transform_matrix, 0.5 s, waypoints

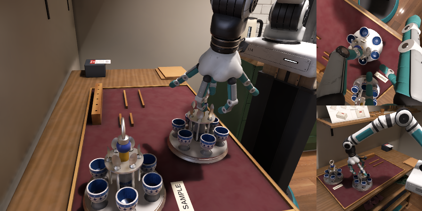R 566 205 191, -15 -21 -96, 56 78 -26, 59, tips 0 -40 147, 110 -36 132, 22 29 147, -21 30 146, -110 -36 132. Base. Camera 937 601 431, -42 -79 -45, -89 45 4
matrix: -0.812 0.563 -0.154 0.566 0.584 0.784 -0.213 0.205 0.001 -0.262 -0.965 0.191; gripper: 0.059; thumb: 0.000 -0.040 0.147; index: 0.110 -0.036 0.132; middle: 0.022 0.029 0.147; ring: -0.021 0.030 0.146; little: -0.110 -0.036 0.132
base: 0.000 0.000 0.000

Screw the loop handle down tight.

matrix: -0.833 0.533 -0.147 0.594 0.553 0.805 -0.215 0.175 0.004 -0.261 -0.965 0.190; gripper: 0.057; thumb: 0.000 -0.035 0.146; index: 0.113 -0.037 0.129; ring: -0.021 0.029 0.146; little: -0.113 -0.037 0.129
